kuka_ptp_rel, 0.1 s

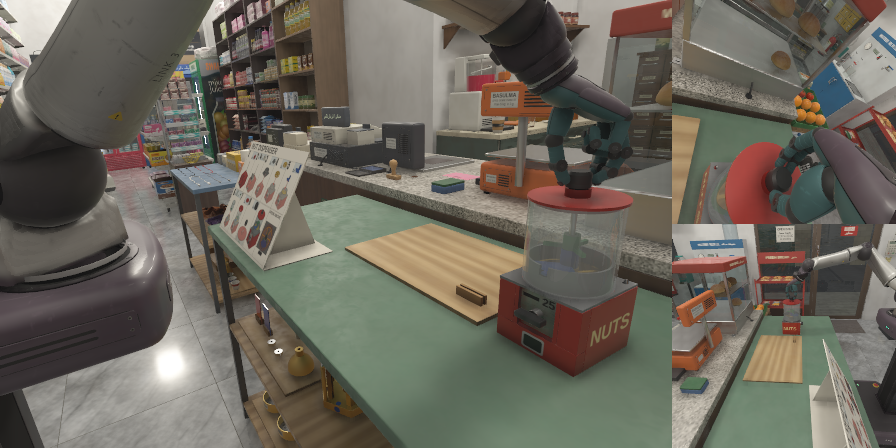R joints 53 56 67 75 99 -57 -124, 676 -209 263, -1 0 -100, 84 -54 -1, 25, tips 14 27 124, 24 67 125, 6 67 124, -10 40 62, -21 39 56. Torso joints 720. Base. Camera 128 -511 391, 45 84 -31, 87 -50 -7

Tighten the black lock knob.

PTP_REL {A1 -4.83, A2 0.90, A3 -3.18, A4 -4.59, A5 0.81, A6 -7.35, A7 9.14}
GRIP(10.0)
SET_thumb({thumb_x 0.4, thumb_y -1.2, thumb_z 1.1})
SET_middle({middle_x 0.1, middle_y 1.0, middle_z 1.3})
